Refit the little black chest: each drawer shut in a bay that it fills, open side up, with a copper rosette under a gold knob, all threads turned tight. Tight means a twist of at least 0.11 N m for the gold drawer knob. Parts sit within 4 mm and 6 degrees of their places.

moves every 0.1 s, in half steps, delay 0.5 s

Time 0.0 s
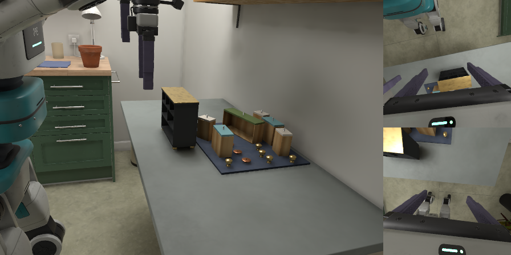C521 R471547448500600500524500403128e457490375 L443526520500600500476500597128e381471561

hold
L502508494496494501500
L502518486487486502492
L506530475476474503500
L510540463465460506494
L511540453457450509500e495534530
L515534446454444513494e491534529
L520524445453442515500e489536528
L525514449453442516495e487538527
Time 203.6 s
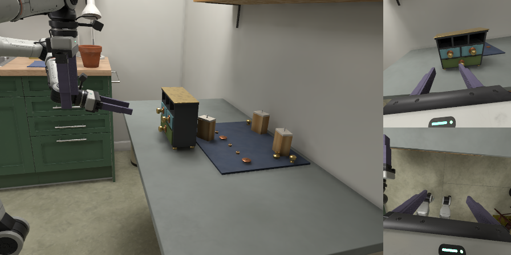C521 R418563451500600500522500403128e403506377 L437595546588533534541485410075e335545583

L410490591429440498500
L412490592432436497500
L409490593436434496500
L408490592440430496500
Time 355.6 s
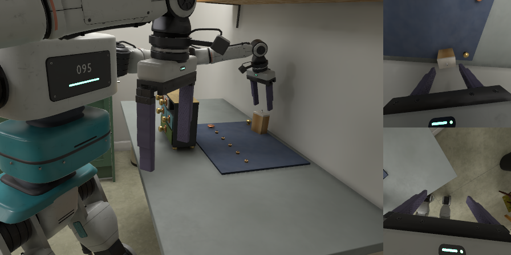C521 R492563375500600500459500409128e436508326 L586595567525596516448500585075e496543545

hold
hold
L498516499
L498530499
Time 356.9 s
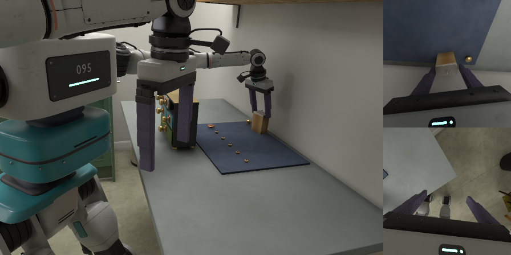C521 R492563375500600500459500409128e436508326 L585604567525596516447500585075e494545546

hold
hold
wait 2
L496492499
L495478496500498500500
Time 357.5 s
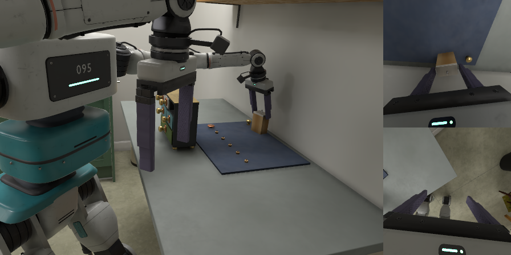C521 R492563375500600500459500409128e436508326 L585604567525596516447500585063e494546546

L481470488500490500500
L459476470500482500500
L442488458500474500500
L432498451497470501500
L432504451497470501500
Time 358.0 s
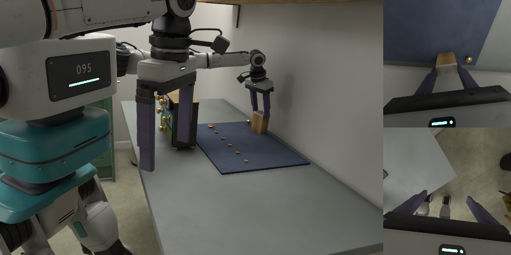C521 R492563375500600500459500409128e436508326 L585603567525596516447500585063e494545546

L439508455497472501500
L455514469499480502500
L478520484499490502500
L492520493
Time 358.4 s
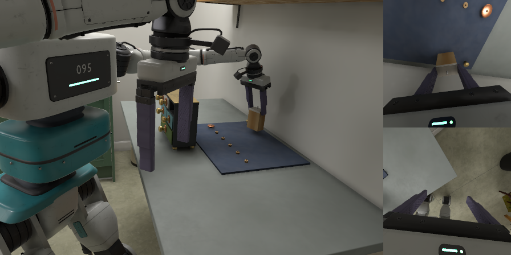C521 R492563375500600500459500409128e436508326 L575598560523595520435500576063e484542554

L496512499
L498504499
L500502500
hold
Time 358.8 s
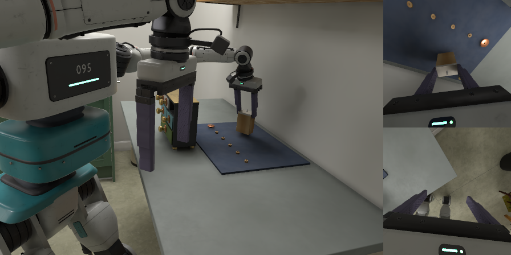C521 R492563375500600500459500409128e436508326 L564601551519595524422500563063e479541558

hold
hold
L501500498500498500500
L503500499
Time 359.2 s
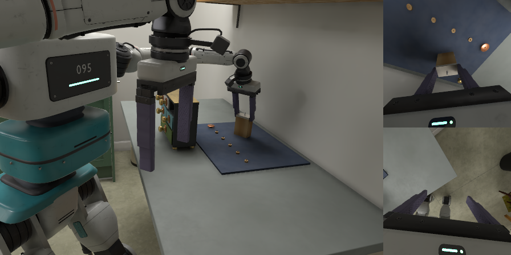C521 R492563375500600500459500409128e436508326 L563603551519595523422500563063e479541558

L503500499
hold
L500502500
L500506500
L500508500
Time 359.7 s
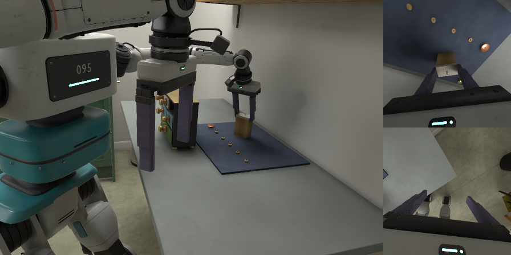C521 R492563375500600500459500409128e436508326 L564603551518595523422500562063e480541558

hold
hold
L500502500500500500513
hold
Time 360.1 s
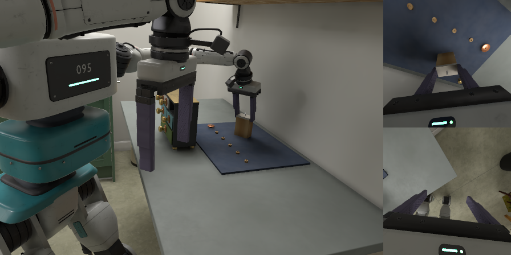C521 R492563375500600500459500409128e436508326 L564604551518595523421500562063e480541557

hold
hold
L500494500
L500482500
L500470500
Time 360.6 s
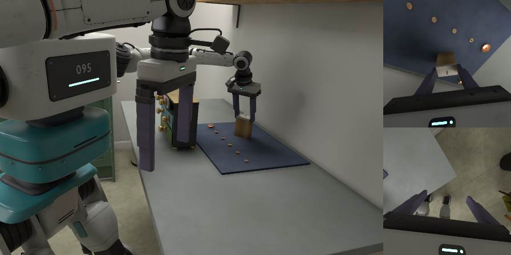C521 R492563375500600500459500409128e436508326 L564604551518595524421500562076e480541557

L500460500
L500462500
L500474500
L500486500
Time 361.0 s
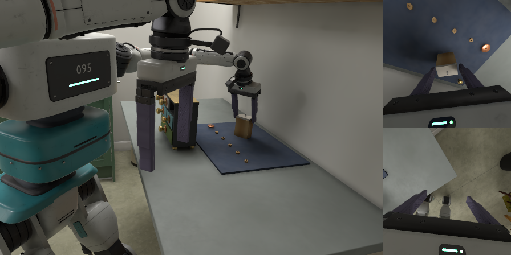C521 R492563375500600500459500409128e436508326 L564602551519595523421500562076e480541557

L500494500
L500498500
hold
hold
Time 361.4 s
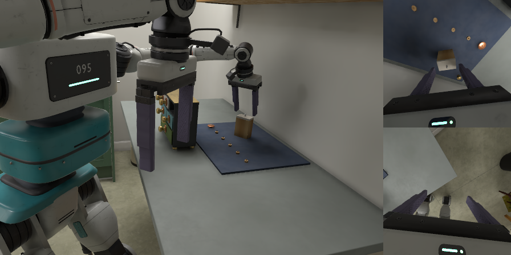C521 R492563375500600500459500409128e436508326 L564595551518595523421500562076e480540557

L487494508499510504469
L469488519497524510500
L442490536495542517500
L417498549492560525500
L403502559490570526500e425474531
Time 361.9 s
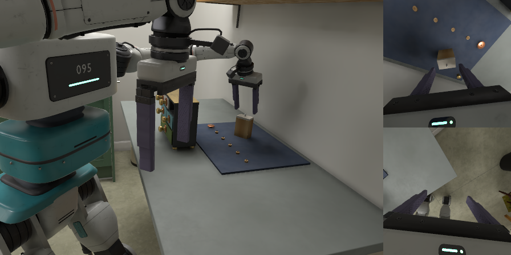C521 R492563375500600500459500409128e436508326 L564594551518595523421500562076e480540557

L400510563486574525500e428478523
L409540555485568520500e440482517
L427570544489556515500e457486509
L459588525493534508500
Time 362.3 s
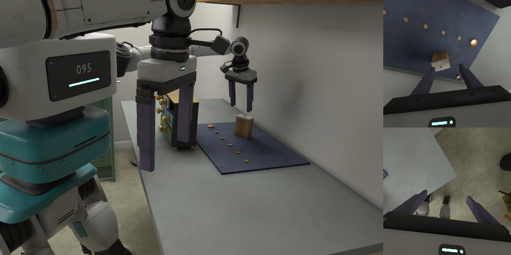C521 R492563375500600500459500409128e436508326 L554592556514598517439495579064e470535562

L484592510497512503500
L497570501499502502500
L500542500
L500520500
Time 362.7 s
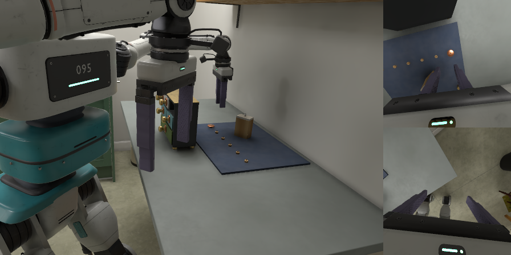C521 R492563375500600500459500409128e436508326 L532601570502600501493499600045e456531566

L500508500
L500504500
hold
hold
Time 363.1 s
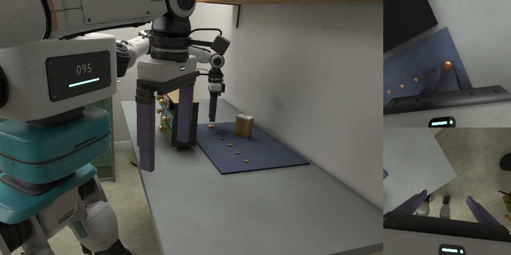C521 R492563375500600500459500409128e436508326 L530616571500600500499500600045e457531566

hold
L500508500
L500518500
L500520500
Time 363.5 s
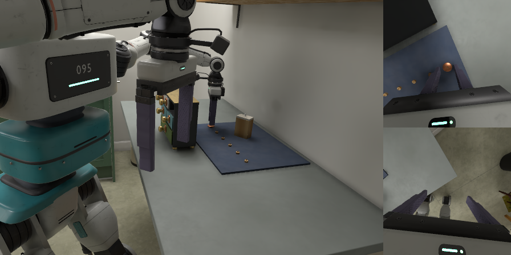C521 R492563375500600500459500409128e436508326 L530618571500600500498500600045e457531566

L499516502
L499508502
hold
L500500500
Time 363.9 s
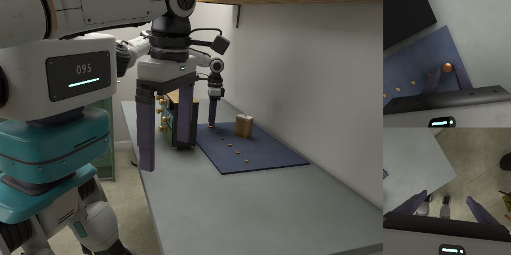C521 R492563375500600500459500409128e436508326 L530620571500600500498500600045e458532566

hold
L500500500500500500477
hold
hold
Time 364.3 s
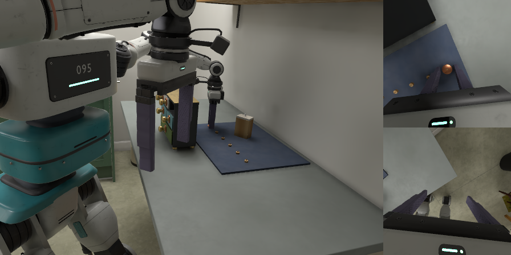C521 R492563375500600500459500409128e436508326 L530622571500600500498500600045e458532566

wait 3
L500498500
L500482500
L500462500
L500436500
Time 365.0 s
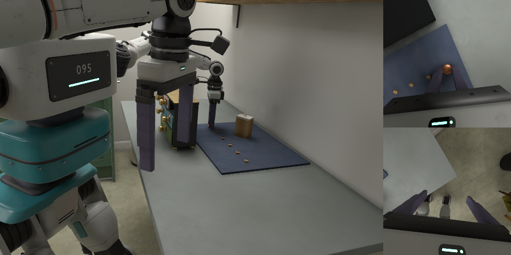C521 R492563375500600500459500409128e436508326 L530622571500600500498500600030e458532566

L503418499500498500500
L514406490500486500500
L532408479500470500500
L558434464499446502500
L581464450499424502500
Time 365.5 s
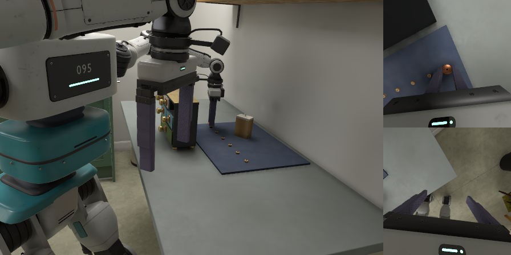C521 R492563375500600500459500409128e436508326 L530616571500600500498500600030e456531566

L592488443499414502500
L594498442500412500500
L587502446503418499500
L573504454503432499500e572522452
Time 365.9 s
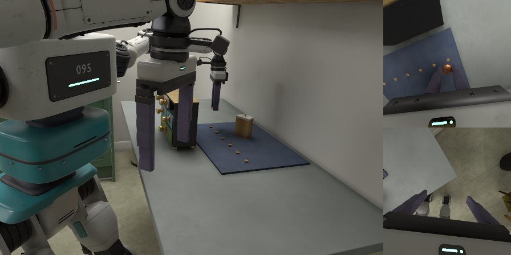C521 R492563375500600500459500409128e436508326 L535596568501600500481500598031e462532565

L549510472501456498500e544506468
L523516486501480498500
L508514496501492498500
L503508497
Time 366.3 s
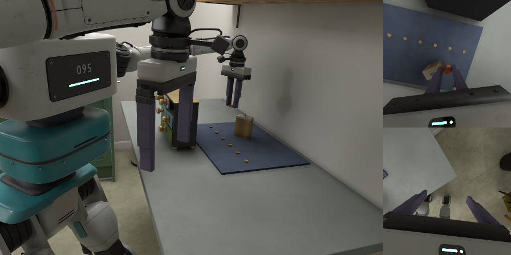C521 R492563375500600500459500409128e436508326 L557593555499600500421500561031e483541555

L503502499
L501500498500500500500
L500500500
hold
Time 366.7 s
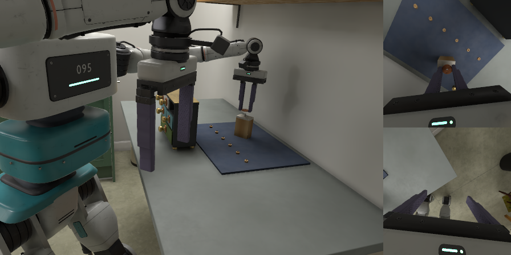C521 R492563375500600500459500409128e436508326 L563595551500600500410500543031e490542550

hold
hold
L500502500
L500506500
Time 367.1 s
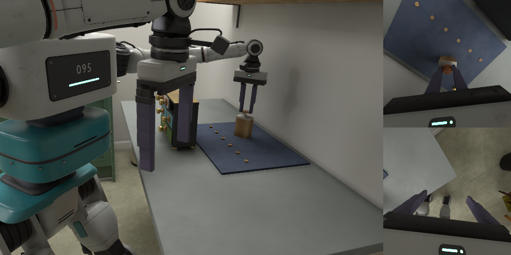C521 R492563375500600500459500409128e436508326 L564596550500600500409500542031e490543550

L498508499
L498510499
L500510500
L500510500
L500512500
L500512500
L500508500
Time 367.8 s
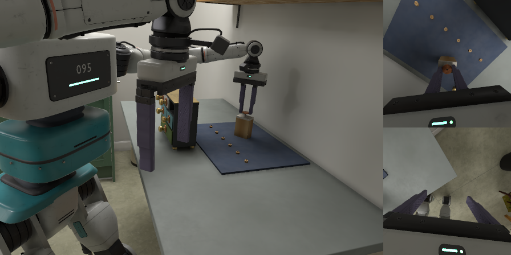C521 R492563375500600500459500409128e436508326 L563597550500600500409500542031e489543551

hold
hold
L500500500500498500512
hold
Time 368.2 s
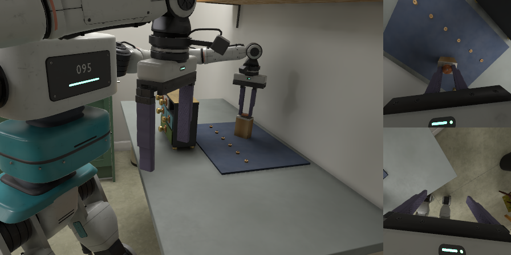C521 R492563375500600500459500409128e436508326 L563600550500600500409500542031e489543551

hold
hold
hold
hold
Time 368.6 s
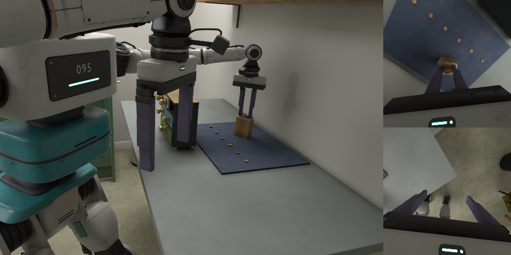C521 R492563375500600500459500409128e436508326 L563601550500600500409500542031e489543551

L506492513501508496494
L512484529502518492500
L520488555506534487500
L530498577510548480500
L537500594516556476500
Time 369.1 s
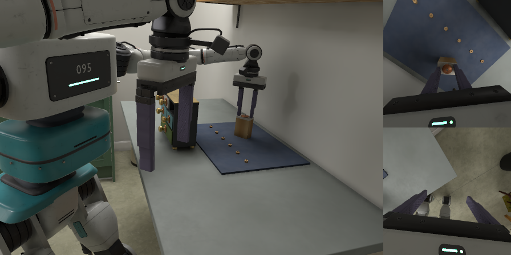C521 R492563375500600500459500409128e436508326 L563601550500600500409500542043e489543551

L541502603521562473500
L541516601523562474500
L538534592524556478500
L527554565519538485500
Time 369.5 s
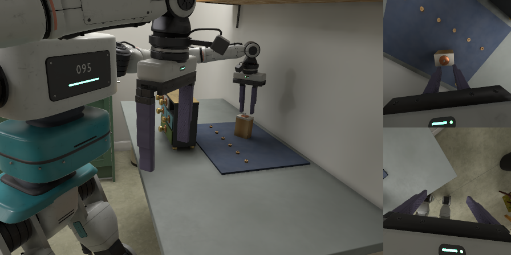C521 R492563375500600500459500409128e436508326 L568599562510599503423506563037e487542553

L516566536512520489500
L506554514506508494500
L501532504503502499500
L501516498
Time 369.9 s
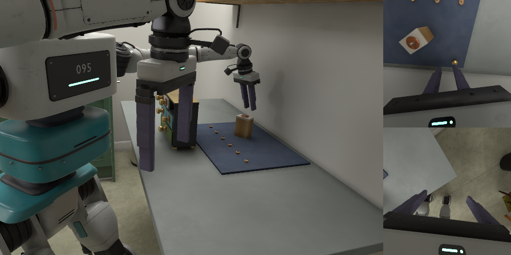C521 R492563375500600500459500409128e436508326 L577604585532594510463503593037e484542555

L501510498
hold
L500502500
hold
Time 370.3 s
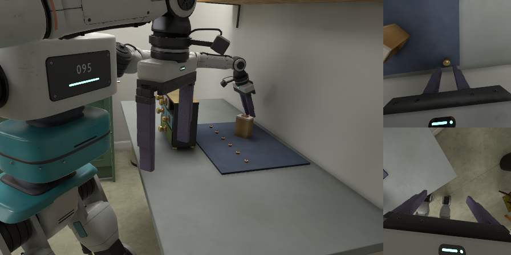C521 R492563375500600500459500409128e436508326 L578614588536593511469500595037e483545555

hold
hold
L500514500
L500526500
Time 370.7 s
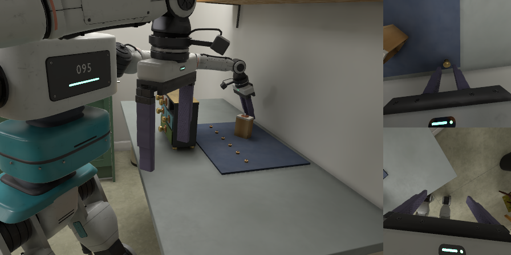C521 R492563375500600500459500409128e436508326 L578615588536593512469500595037e484545555

L500528500
L500522500
L500514500
L500508500
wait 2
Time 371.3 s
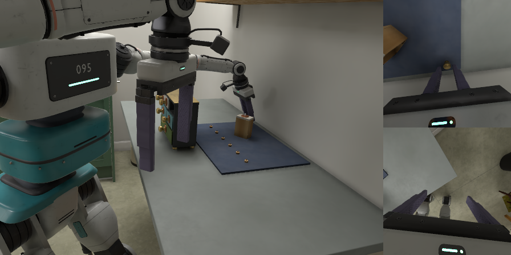C521 R492563375500600500459500409128e436508326 L578619588536593512469500595037e484547554

hold
L500500500500500500475
hold
hold
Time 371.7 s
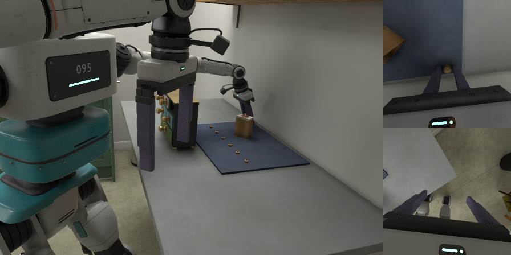C521 R492563375500600500459500409128e436508326 L578621588536593512469500595037e485547554

hold
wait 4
L496492499
L490474497
L470468488
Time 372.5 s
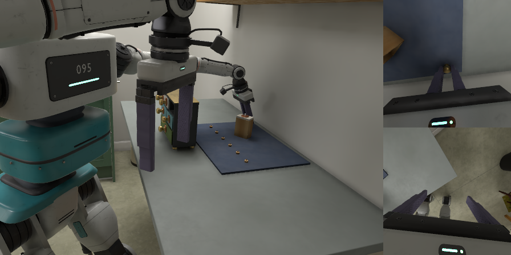C521 R492563375500600500459500409128e436508326 L578621588536593512469500595023e485547554

L441478473
L422492462e418428541
L415502458e421436529
L424510461
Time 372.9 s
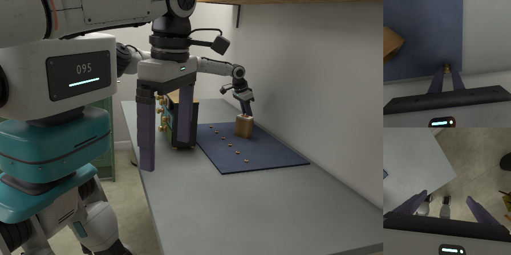C521 R492563375500600500459500409128e436508326 L577619588536593512469500595023e483546555

L455520477
L482524490
L495516496
L499508497
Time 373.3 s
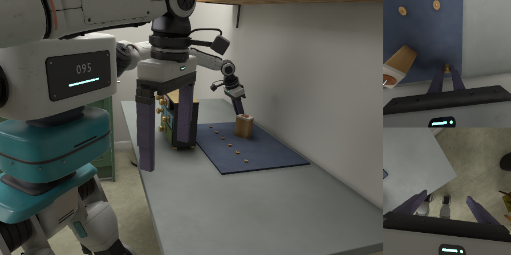C521 R492563375500600500459500409128e436508326 L560616580537592513469500595023e466531563

hold
hold
L500500500
hold
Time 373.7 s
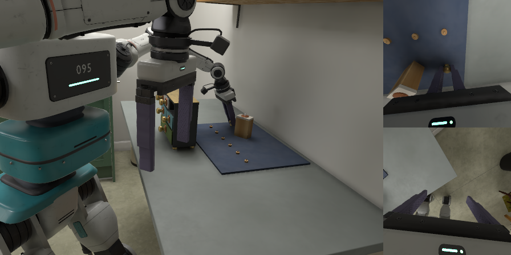C521 R492563375500600500459500409128e436508326 L556620578536593512469500595023e462528564

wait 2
L499502502
hold
L500504500
L500506500
L500504500
hold
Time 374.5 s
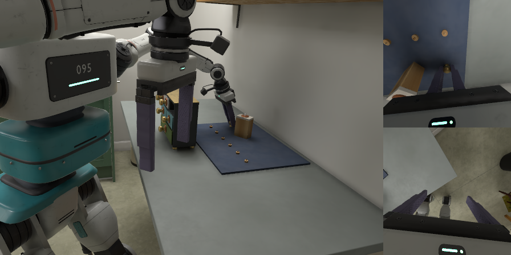C521 R492563375500600500459500409128e436508326 L556621578536593512469500595023e462528564

hold
L500502500500500500514
hold
hold
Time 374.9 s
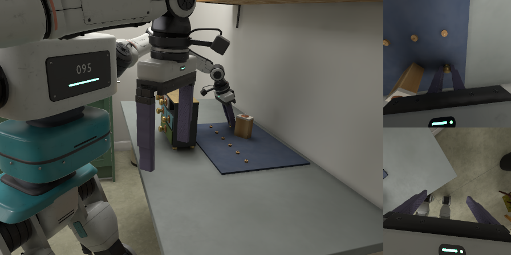C521 R492563375500600500459500409128e436508326 L556621578536593512469500595023e463529564

hold
L500500500
hold
L500500500499500502500
L500500500498500506500
L500500500496500511500
L497500501494500519500
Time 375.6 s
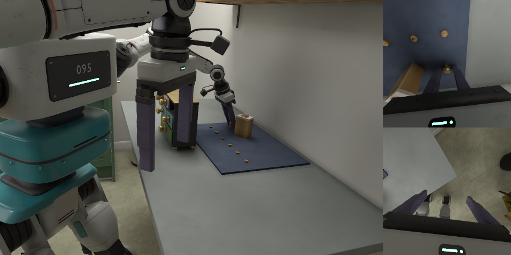C521 R492563375500600500459500409128e436508326 L556622578536593512469500595037e463529564

L498502499492500525500
L498500499494500525500
L496500499494500525500
L496502501492500525500
L498502499493500521500
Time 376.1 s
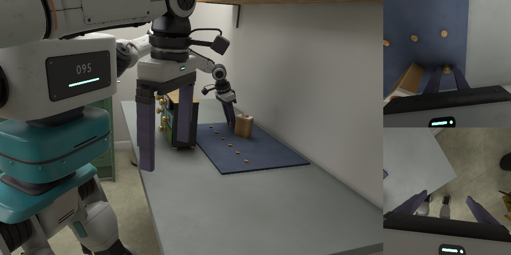C521 R492563375500600500459500409128e436508326 L555622578528596509469500595037e466532563

L498502499498500514500
L498500499499498508500
L500498500499498504500
L500500500499500502500
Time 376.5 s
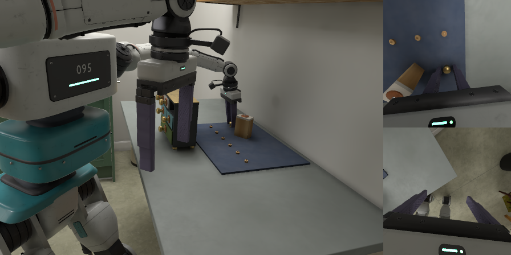C521 R492563375500600500459500409128e436508326 L555622578511599504469500595037e477541559

hold
hold
hold
L500500500500500500475
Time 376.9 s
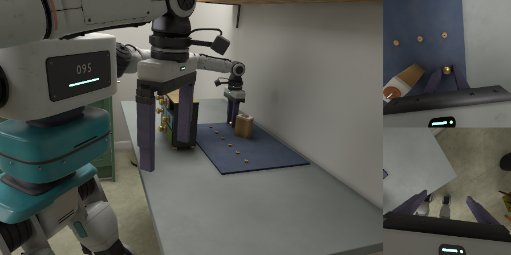C521 R492563375500600500459500409128e436508326 L554622577501600500468500595037e482545556

hold
hold
hold
hold
hold
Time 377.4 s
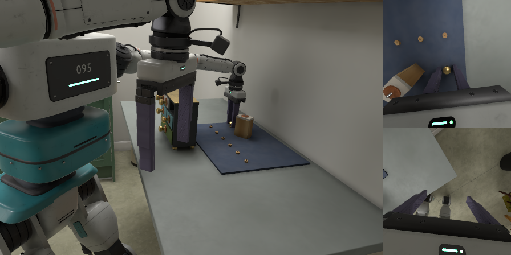C521 R492563375500600500459500409128e436508326 L554622577500600500468500595036e483545555

L500492500
L500474500
L500446500
L500416500500498500500
L502402494499486502500
L506404481499456502500
